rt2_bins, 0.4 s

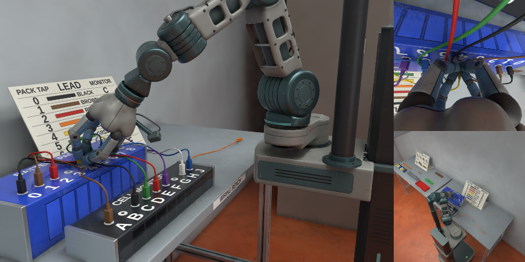R 442 490 132, 58 21 -79, 31 84 45, 5, tips 0 -7 156, 9 0 157, 0 17 156, -17 0 156. Base. Camera -119 1043 360, 45 -87 -23, -89 -46 -1

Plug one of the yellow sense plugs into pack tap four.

0 128 129 124 118 160 126 255 128 128 128 128 128 128 128 128 128 128 128 128 128 128 128
